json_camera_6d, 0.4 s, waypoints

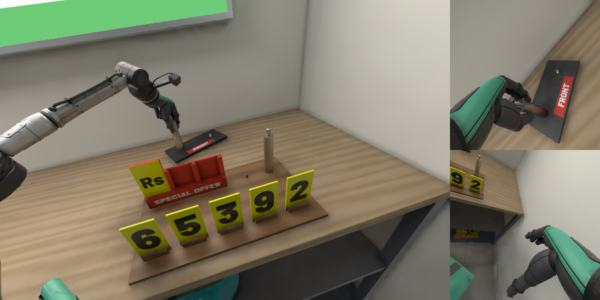R 322 102 -91, 15 83 53, 32 -55 77, 96, tips 15 -12 123, 21 106 124, 4 106 125, -13 107 122, -28 104 102. L -188 -83 631, 15 85 51, -6 53 -85, 16, tips 16 -31 124, 23 -63 125, 5 -61 125, -10 -41 57, -22 -41 52. Base. Head 30 18. Camera 357, -14 -83 -54
{"right": {"position": [0.322, 0.102, -0.091], "rotation": [-0.934, -0.059, 0.352, 0.325, -0.549, 0.770], "gripper": 0.096, "thumb": [0.015, -0.012, 0.123], "index": [0.021, 0.106, 0.124], "middle": [0.004, 0.106, 0.125], "ring": [-0.013, 0.107, 0.122], "little": [-0.028, 0.104, 0.102]}, "left": {"position": [-0.188, -0.083, 0.631], "rotation": [0.988, -0.094, -0.126, -0.058, 0.526, -0.848], "gripper": 0.016, "thumb": [0.016, -0.031, 0.124], "index": [0.023, -0.063, 0.125], "middle": [0.005, -0.061, 0.125], "ring": [-0.010, -0.041, 0.057], "little": [-0.022, -0.041, 0.052]}, "base": [0.000, 0.000, 0.000], "head": [0.523, 0.314]}

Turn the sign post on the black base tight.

{"right": {"position": [0.322, 0.102, -0.091], "rotation": [-0.934, -0.059, 0.352, 0.325, -0.549, 0.770], "gripper": 0.096, "thumb": [0.015, -0.012, 0.123], "index": [0.021, 0.106, 0.124], "middle": [0.004, 0.106, 0.125], "ring": [-0.013, 0.107, 0.122], "little": [-0.028, 0.104, 0.102]}, "left": {"position": [-0.188, -0.087, 0.630], "rotation": [0.597, 0.355, -0.719, -0.790, 0.415, -0.451], "gripper": 0.002, "thumb": [0.018, -0.058, 0.114], "index": [0.022, -0.051, 0.120], "middle": [0.005, -0.050, 0.119], "ring": [-0.010, -0.041, 0.057], "little": [-0.022, -0.042, 0.051]}, "base": [0.000, 0.000, 0.000], "head": [0.522, 0.314]}
